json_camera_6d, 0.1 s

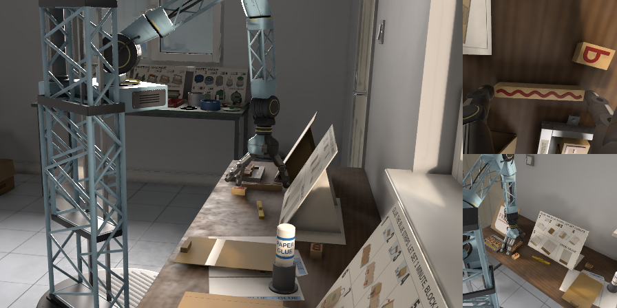R 113 101 1954, -3 99 17, -100 -4 7, 151, tips 0 -88 176, 30 124 157, 0 86 178, -30 124 157. Base. Camera 581, 2 -97 -23
{"arm": {"position": [0.113, 0.101, 1.954], "rotation": [-0.074, 0.164, -0.984, -0.997, -0.038, 0.069], "gripper": 0.151, "thumb": [0.000, -0.088, 0.176], "index": [0.030, 0.124, 0.157], "middle": [0.000, 0.086, 0.178], "ring": [-0.030, 0.124, 0.157]}, "base": [0.000, 0.000, 0.000]}

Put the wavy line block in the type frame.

{"arm": {"position": [0.113, 0.101, 1.954], "rotation": [-0.074, 0.164, -0.984, -0.997, -0.038, 0.069], "gripper": 0.145, "thumb": [0.000, -0.084, 0.176], "index": [0.030, 0.124, 0.158], "middle": [0.000, 0.085, 0.178], "ring": [-0.030, 0.125, 0.157]}, "base": [0.000, 0.000, 0.000]}
